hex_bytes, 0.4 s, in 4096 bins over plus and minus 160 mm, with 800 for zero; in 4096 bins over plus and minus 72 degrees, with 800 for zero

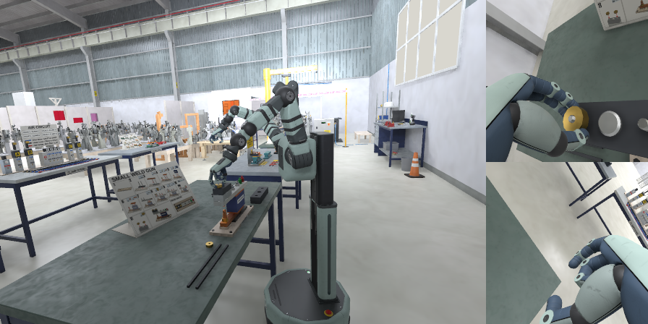R -201 205 1801, 0 100 0, -99 0 15, 26, tips 13 13 91, 13 66 91, 5 37 62, -8 34 55. L -120 293 1037, 0 100 -1, 90 1 44, 22, tips 11 -22 104, 20 -57 105, 5 -56 105, -8 -35 48. Base. Camera 518, -1 19 98, 100 6 0

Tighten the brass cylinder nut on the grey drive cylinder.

80F7F97F8800800800ADB8008008008008008008008008008008008007F67F78048007FDCE0EB0800800800800800800800800800800800800800800800
